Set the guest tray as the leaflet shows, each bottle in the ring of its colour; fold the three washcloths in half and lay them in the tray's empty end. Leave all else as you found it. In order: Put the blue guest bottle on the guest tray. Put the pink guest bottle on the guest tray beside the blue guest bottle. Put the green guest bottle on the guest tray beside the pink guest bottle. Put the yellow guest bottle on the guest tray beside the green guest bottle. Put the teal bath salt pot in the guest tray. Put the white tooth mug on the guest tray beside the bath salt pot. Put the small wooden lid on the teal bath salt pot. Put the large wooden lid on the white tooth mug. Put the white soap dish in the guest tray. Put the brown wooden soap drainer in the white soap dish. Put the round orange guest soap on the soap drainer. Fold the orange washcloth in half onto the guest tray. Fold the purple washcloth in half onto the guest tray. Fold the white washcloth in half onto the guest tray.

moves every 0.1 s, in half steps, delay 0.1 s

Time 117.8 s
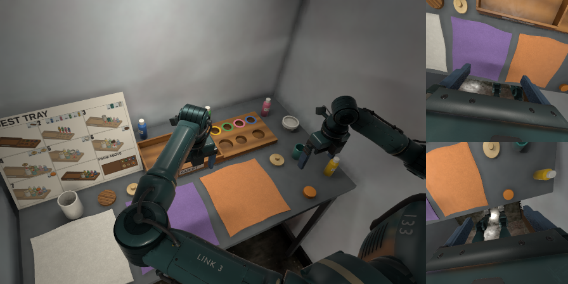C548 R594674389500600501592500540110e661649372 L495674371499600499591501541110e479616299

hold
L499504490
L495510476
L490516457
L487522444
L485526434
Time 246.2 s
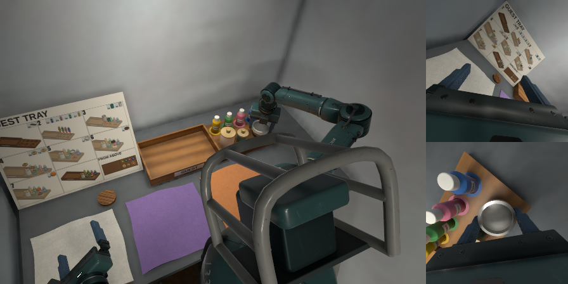C548 R566712460504599515597500477073e612637398 L425687324449523582565448555110e478721225

R500512500
R500510500
R501510498
R501510498
R500512500
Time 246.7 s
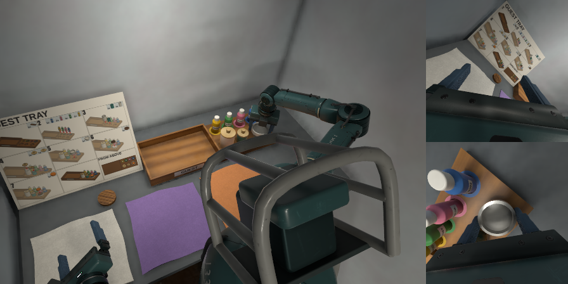C548 R566715460504599515597500477073e611637399 L425687324449524582565448555110e478721225

R500512500
R500510500
R500510500
R500510500
R500510500
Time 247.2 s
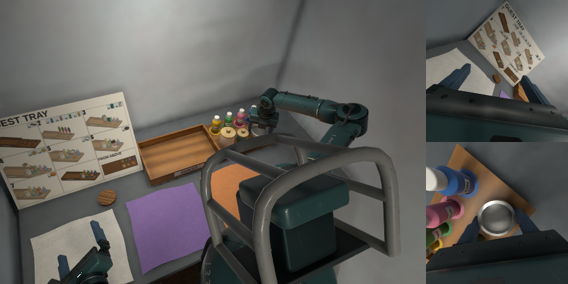C548 R566718460504599515597500477073e611638400 L425687324449523582565448555110e478721225

R500500500
hold
hold
hold
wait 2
R500500500500500500517
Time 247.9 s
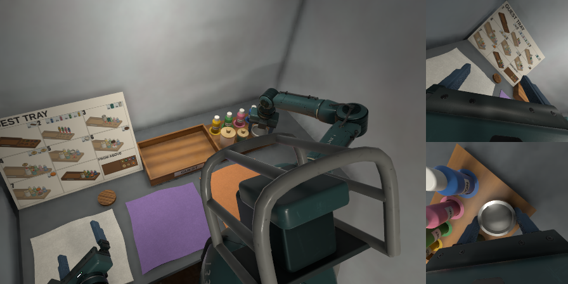C548 R566718460504599516597500477073e611638400 L425687324449523582565448555110e478721225

hold
hold
hold
hold
hold
R500480500
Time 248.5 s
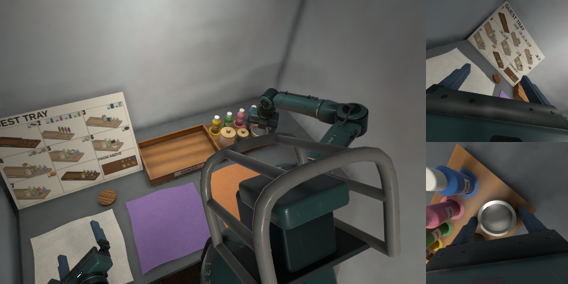C548 R566718460504599516597500477090e611638400 L425687324449523582565448555110e478721225

R500458500
R500436500
R498424499
R493414497
R487414490
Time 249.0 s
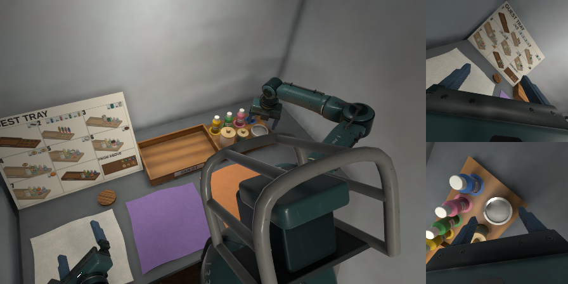C548 R565706460504599516597500477090e613636397 L425687324449523582565448555110e478721225

R465434474498496499500
R442458458496492500500
R427482447496490500500
R424492443496492500500
R422498442496492500500
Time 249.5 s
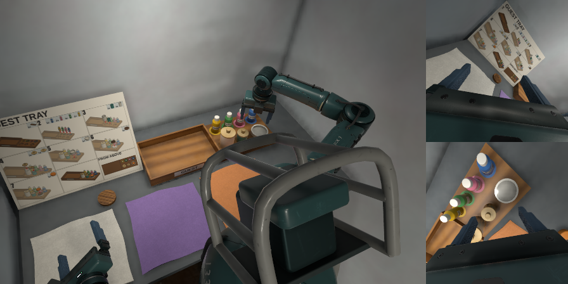C548 R553691450503599514598499482090e612636398 L425687324449524582565448555110e478721225

R422498444496492500500
R422498442493492501500
R424498443493492501500
R424498443496492500500
R424498445496490500500
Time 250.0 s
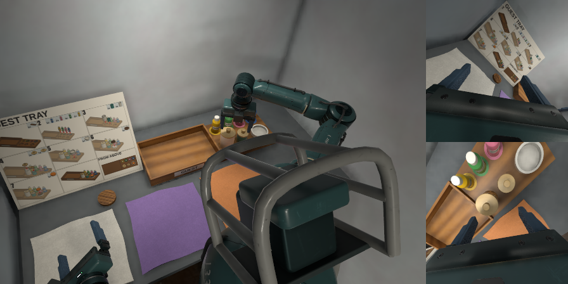C548 R533691435502600510599499489090e604642406 L425687324449523582565448555110e478721225

R422498444496490500500
R422498444495492502500
R421500446497492503500e428540530
R421504451497492501500e416534527
R418508453498494499500
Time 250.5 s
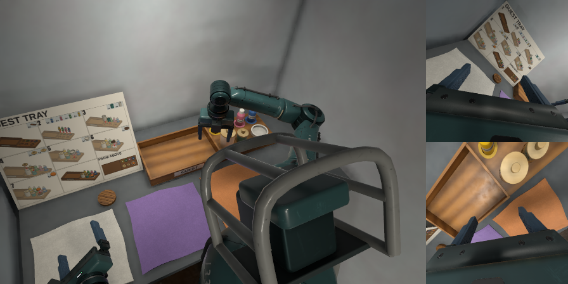C548 R514691422500600506600500496090e587654415 L425687324449523582565448555110e478721225

R416512457498494499500
R415514459497494501500e412520512
R415514459497494501500e418504508
R415514459498494499500e420496504
R417514460500494500500e419490500
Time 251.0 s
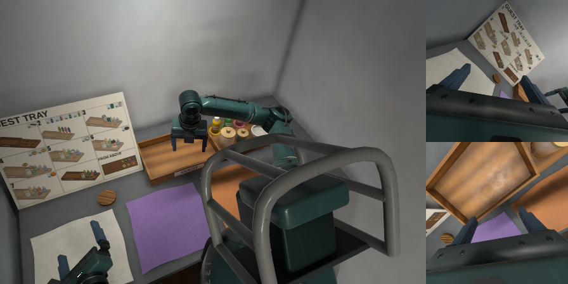C548 R490694409500600504600500502090e563660419 L425687324449523582565448555110e478721225

R417514460499494502500e417492495
R415514459499494502500
R415514459497494501500
R415514459497494501500
R416514462499494502500
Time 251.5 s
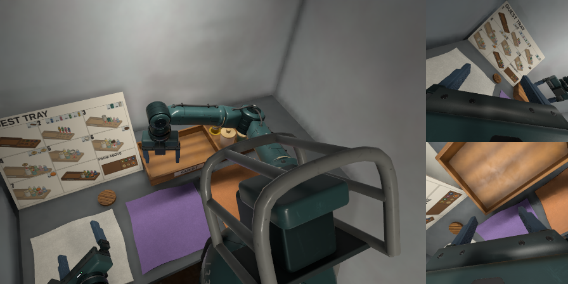C548 R468698399500600503600499507090e540660416 L425687324449524582565448555110e478721225

R417514460500494500500
R415514459500494500500
R415514459497494501500
R415514459497494501500
R417514460499494502500e428492449
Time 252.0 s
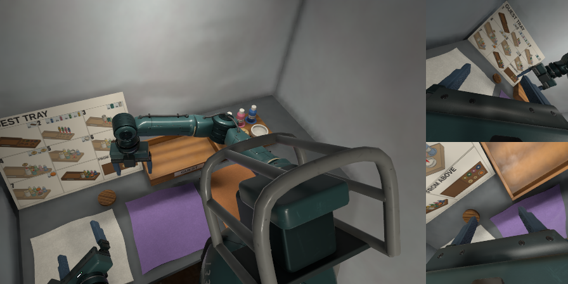C548 R446701388501600501599499512090e519661407 L425687324448524582565448555110e478721225

R419522461499494502500e432494445
R424532465499496502500e436496442
R437546470e450508445
R452550479
R468544488
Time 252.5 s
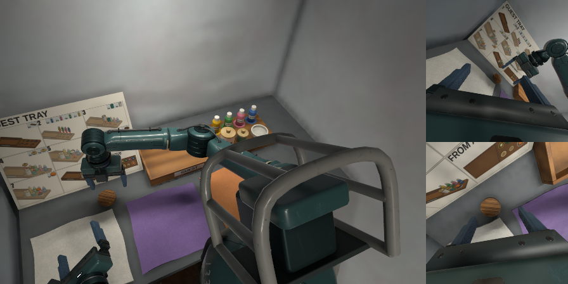C548 R427710378501600500599499516090e501661392 L425687324449524582565448555110e478721225

R479532493
R489516495
R496506498
hold
R500500500500498500500
hold
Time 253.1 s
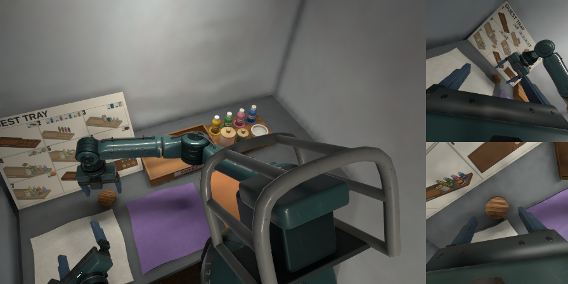C548 R423715377500600501599500516090e497663386 L425687324449523582565448555110e478721225

hold
R500506500500500500495
R501514503
R501524503501502503495
R501530503501502503495
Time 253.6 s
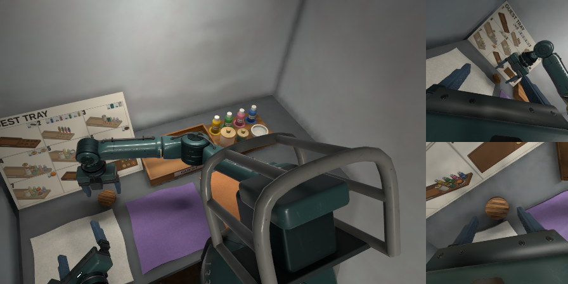C548 R423717377500600500599500517085e497664386 L425687324449523582565448555110e478721225

R502534501500500500496
R501532503
R500524500500500500500
R500516500
hold
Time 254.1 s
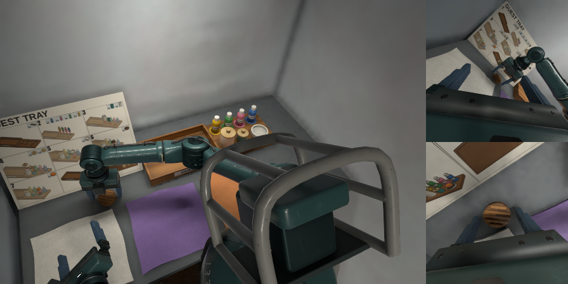C548 R424724378500600501599500516078e498668386 L425687324449524582565448555110e478721225

R500502500
R500500500
hold
R500500500500500500497
hold
R500500500500500500497
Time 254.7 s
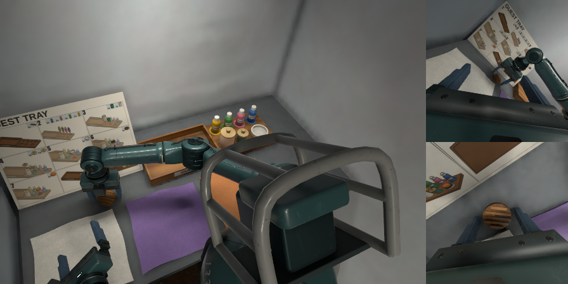C548 R424725378499600501599500516075e498668386 L425687324449523582565448555110e478721225

hold
R500500500500500500497
hold
R500500500500500500497
hold
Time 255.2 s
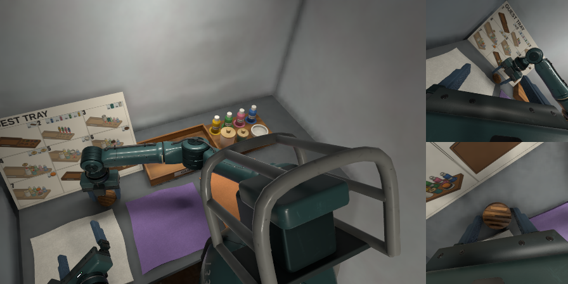C548 R424725378499600501599500516066e498668386 L425687324449523582565448555110e478721225

R500500500500500500497
hold
R500500500500500500497
hold
R500500500500500500497
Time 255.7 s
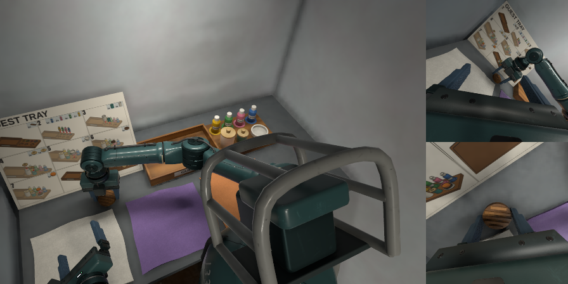C548 R424725378499600501599500516059e498668386 L425687324449523582565448555110e478721225

hold
R500500500500500500497
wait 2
R502482501
R502460501
R504436502
R507426503
R524424510e519466532
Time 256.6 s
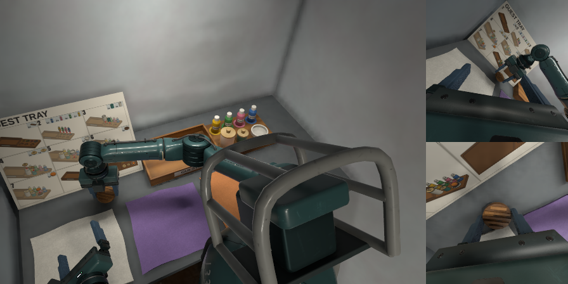C548 R424718378499600501599500516059e499665387 L425687324449523583565448555110e478721225

R545432517500498500500e534474547
R565454526500492500500e553488560
R579478530498488499500e564502563
R586494533499486497500e574508560
R588498534499486497500
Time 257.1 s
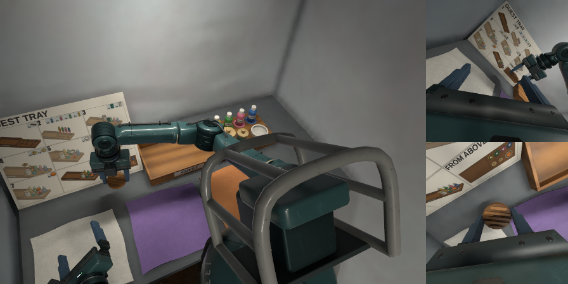C548 R434704382499600501598501520059e509660400 L425687324449523583565448555110e478721225

R589498532499488497500
R587498531498488499500
R586500533500488500500
R588500534501488498500
R588498534499488497500
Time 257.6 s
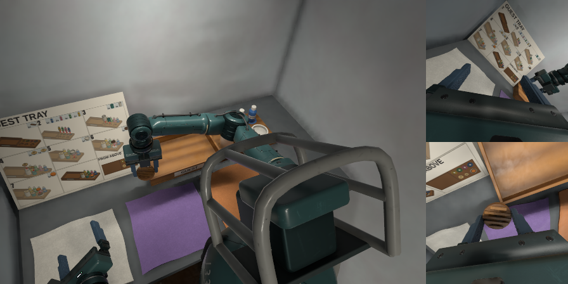C548 R459703391499600501595501532059e530662412 L425687324449523583565448555110e478721225

R586498533499488497500
R586498533498488499500
R587498531500488500500
R589496532501490498500
R587496531501490498500
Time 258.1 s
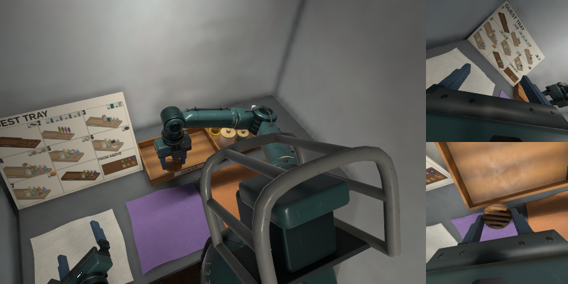C548 R482702400499600501591501542059e553661418 L425687324449523583565448555110e478721225

R586498533498488499500
R586498533498488499500
R586496533500488500500
R584496532501488498500
R586496533501490498500
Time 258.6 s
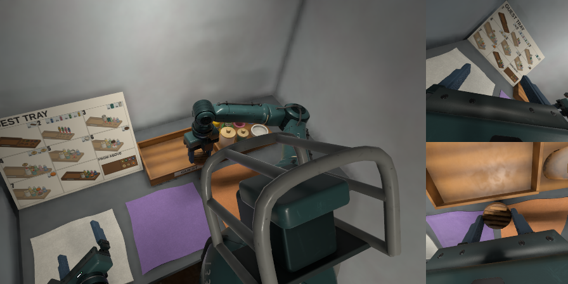C548 R505701409499600501586500551059e579656417 L425687324449523583565448555110e478721225

R586498533500490500500
R586498533500488500500
R585498535498486499500
R584498537498488499500e571468452
R583498540500492500500e563474451
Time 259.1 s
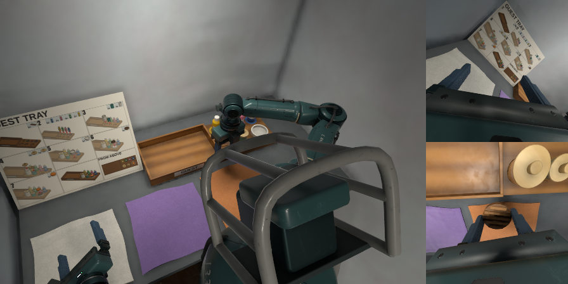C548 R527700417500600501580500561059e601646407 L425687324449523583565448555110e478721225

R580498541500492500500
R581500544501490498500
R580500546501490498500
R580500548500490500500
R578500547500490500500
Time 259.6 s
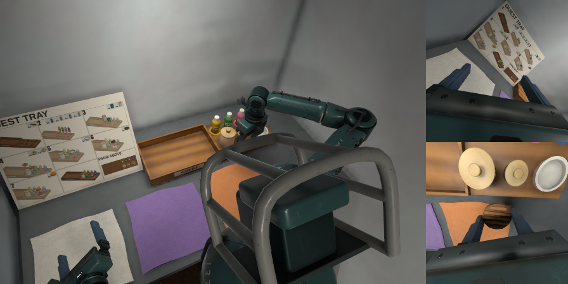C548 R549700429500600501574499567059e615639395 L425687324449523583565448555110e478721225

R577500549501490498500e523492471
R565502561501492498500e508502491
R549504573500494500500e493508510
R521508581500496500500e475514533
R501512583e462524547
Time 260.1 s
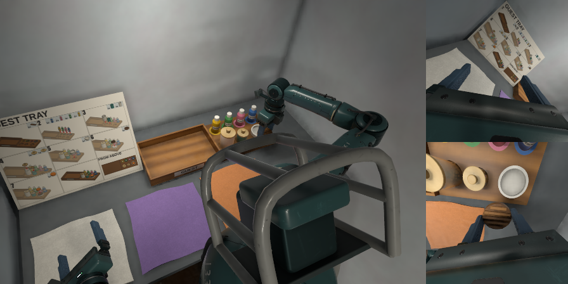C548 R565700442500600500569499572059e619637391 L425687324449523583565448555110e478721225

R489526570e461522544
R489542550
R493544527
R495534511
R499518502
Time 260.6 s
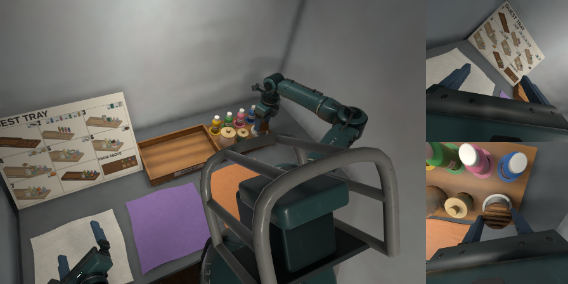C548 R566708459501600500568500573059e611642400 L425687324449524582565448555110e478721225

R500506500
hold
hold
R498502499
hold
R500506500
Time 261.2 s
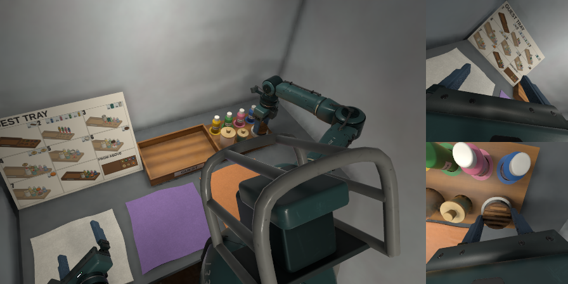C548 R566710459501600501568499573059e610642401 L425687324449523582565448555110e478721225

R500508500
R500512500
R500512500
R500512500
R500512500
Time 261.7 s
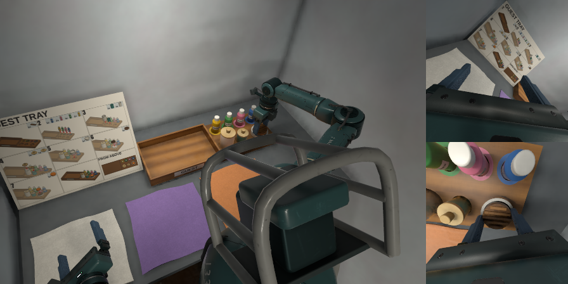C548 R565713459501600501568499573059e610642401 L425687324449523582565448555110e478721225

R500512500
R500500500
hold
hold
hold
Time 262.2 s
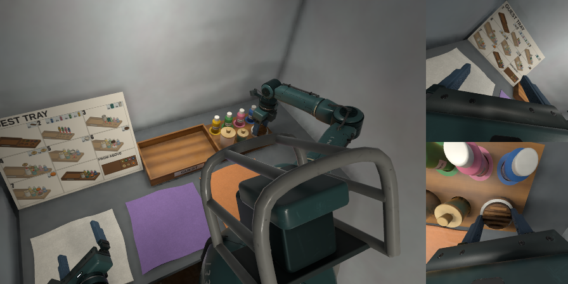C548 R565714459501600501568499573059e610643401 L425687324449524582565448555110e478721225

hold
hold
R500500500500500500513
hold
hold
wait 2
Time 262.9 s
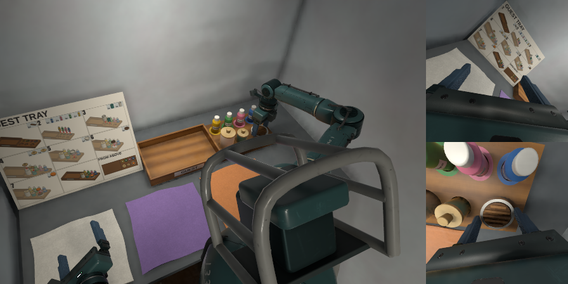C548 R565714459501600501568499573072e610642401 L425687324449523582565448555110e478721225

hold
R500484500
R501464498
R502446494
R508440486
R518450464500502500500
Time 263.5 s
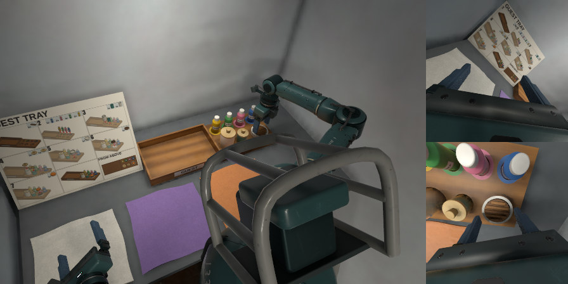C548 R566707459501600501568499573072e611642400 L425687324449523582565448555110e478721225

R529468443500504500500
R535484430500506500500
R535494428500506500500
R534498427499506502500e544482434
R536498426497506501500
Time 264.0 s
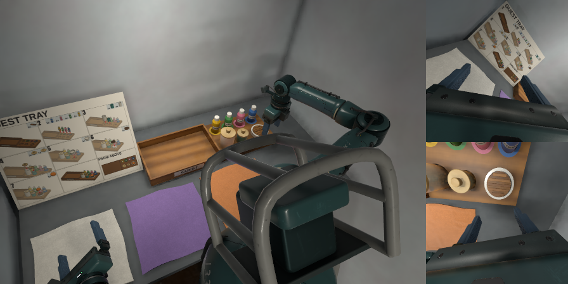C548 R573700445501600502571498571072e621635388 L425687324449523582565448555110e478721225

R536498426498506499500
R535498428498506499500
R533498434500504500500
R529498443500504500500
R521498457
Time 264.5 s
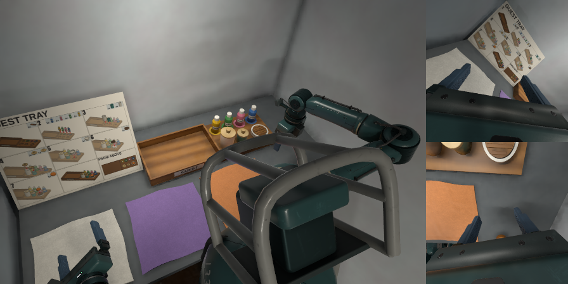C548 R582699426500600501574499567072e630631370 L425687324449523582565448555110e478721225

R514498469497502501500
R507500483
hold
R499500502500500500500
hold
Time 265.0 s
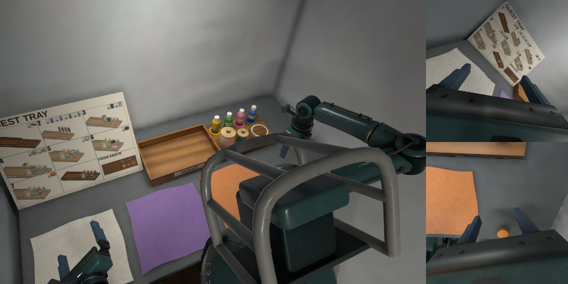C548 R585699419500600501575499566072e632629362 L425687324449523582565448555110e478721225

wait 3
R497500501 B500500499
R495500502e499508506 B500500497
R490500502500498500500 B500500495
R488500503 B500499493
R483500504500496500500 B500499491
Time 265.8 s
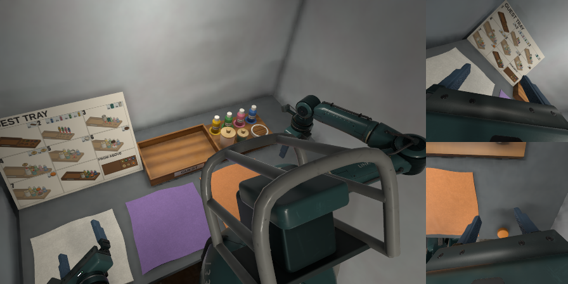C548 R585699419500600501575499566072e633630363 L425687325449524583565448555110e477721226

R481500505500496500500 B500499490
R478500506500494500500 B499500489
R475500507500494500500 B499500487
R471500508500494500500 B500499486
R469500509500494500500 B500499484
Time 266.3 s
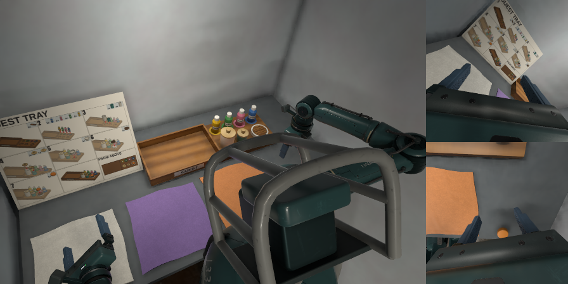C548 R585699419500600501575499566072e634630364 L427687329452523585567448552110e475721228

R467500509500494500500 B500499483
R465500509500494500500 B499499482
R461500510500492500500 B499499481
R458500512500490500500 B500499479
R459500512500490500500 B500498478
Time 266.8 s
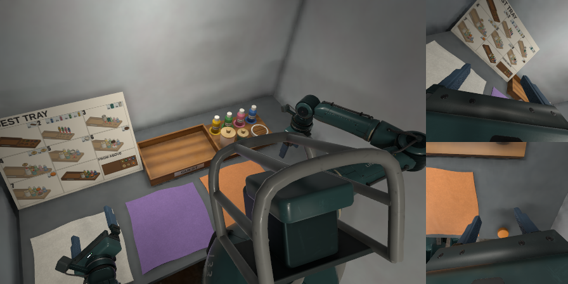C548 R585699419500600501575499566072e637631367 L431687337458523588570448548110e472721233

R457500512500492500500 B500498478
R456500511500492500500 B499499477
R454500511500490500500 B499499476
R452500511500490500500 B499499476
R452500514500490500500 B500498475
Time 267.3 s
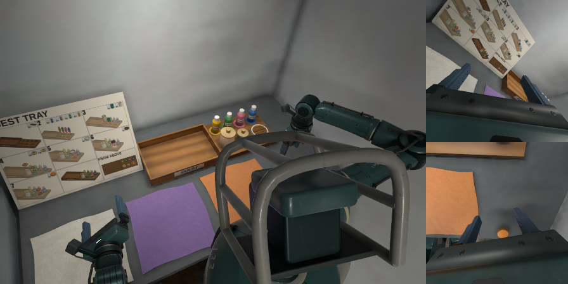C548 R585699419501600501575499566072e641634370 L436687346465523591574448542110e469721239

R450500514500490500500 B500498475
R449500513500490500500 B499498474
R449500512500490500500 B499499475
R450500511502490500500 B499499475
R450500512500490500500 B500499475
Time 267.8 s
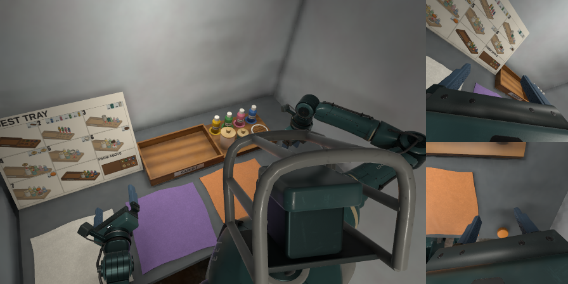C548 R585699419501600500575499566072e644639373 L442687355473524593577448536110e465721247

R452500513500490500500 B500498475
R453500514500490500500 B499498475
R453500513500490502500 B499498475
R453500512500490500500 B499499476
R456500513500490500500 B500499477
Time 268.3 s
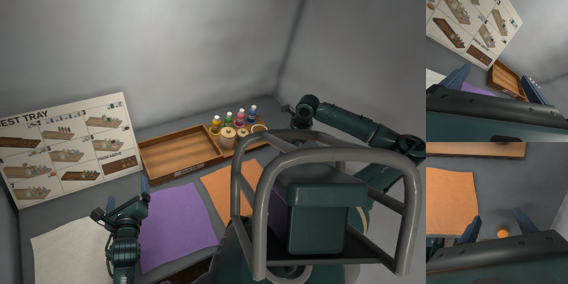C548 R585699419501600501575499566072e646645376 L450687365482524596581448528110e463721254

R456500511500490500500 B500499478
R458500510502492500500 B500499479
R460500511500492500500 B499499480
R462500511500492500500 B499498481
R466500510500492500500 B499498482
